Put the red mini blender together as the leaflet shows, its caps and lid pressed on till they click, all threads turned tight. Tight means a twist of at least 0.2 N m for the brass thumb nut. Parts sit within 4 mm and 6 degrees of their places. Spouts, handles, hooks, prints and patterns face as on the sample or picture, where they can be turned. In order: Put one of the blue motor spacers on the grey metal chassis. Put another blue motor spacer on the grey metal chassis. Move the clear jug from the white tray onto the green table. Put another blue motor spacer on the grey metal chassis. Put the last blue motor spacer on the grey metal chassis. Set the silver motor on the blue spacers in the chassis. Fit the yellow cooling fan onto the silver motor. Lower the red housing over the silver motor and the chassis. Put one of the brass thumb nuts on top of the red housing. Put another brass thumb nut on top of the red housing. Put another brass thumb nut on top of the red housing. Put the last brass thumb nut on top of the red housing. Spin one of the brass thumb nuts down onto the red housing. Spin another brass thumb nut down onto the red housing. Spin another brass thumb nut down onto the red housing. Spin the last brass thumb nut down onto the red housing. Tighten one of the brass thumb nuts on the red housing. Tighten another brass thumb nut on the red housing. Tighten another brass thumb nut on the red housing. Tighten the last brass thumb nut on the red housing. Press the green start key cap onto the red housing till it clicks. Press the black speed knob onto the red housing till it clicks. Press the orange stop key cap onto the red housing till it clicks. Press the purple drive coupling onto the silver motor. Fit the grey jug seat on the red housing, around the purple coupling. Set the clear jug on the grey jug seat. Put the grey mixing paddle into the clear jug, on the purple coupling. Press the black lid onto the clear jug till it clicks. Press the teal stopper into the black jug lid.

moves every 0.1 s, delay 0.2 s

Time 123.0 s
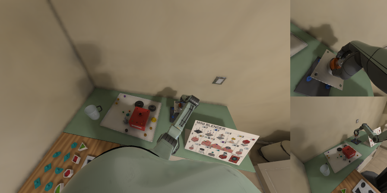C549 R589692388505600503525496597046t520525649i531589650m507591650r487551567e531650288 E471549

hold
R500498499
R500496500
hold
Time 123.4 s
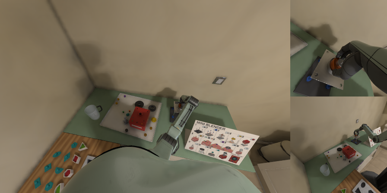C549 R590693388505600504525495597046t520525648i531589650m508591650r487551567e531650288 E471549

hold
R499496500
hold
R499496499
hold
R499496498
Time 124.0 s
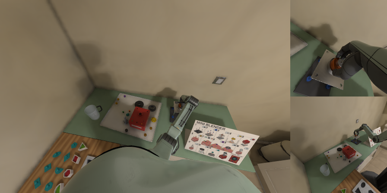C549 R589693388505600503525495597046t519525648i531589650m508591650r487551567e531650288 E471549

hold
R500496498
hold
R501497499
hold
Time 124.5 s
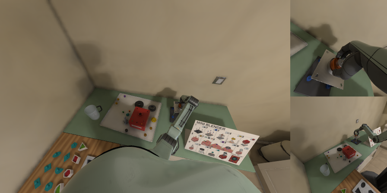C549 R589693387505600503525495597046t519525648i531589650m508591650r487551567e531650288 E471549

R500496501
hold
hold
R499497501t506549481
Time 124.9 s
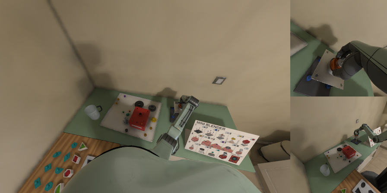C549 R590693387505600503525495597046t519525648i531588650m508591650r487551567e531650288 E471549

hold
hold
R499497498
R499498498
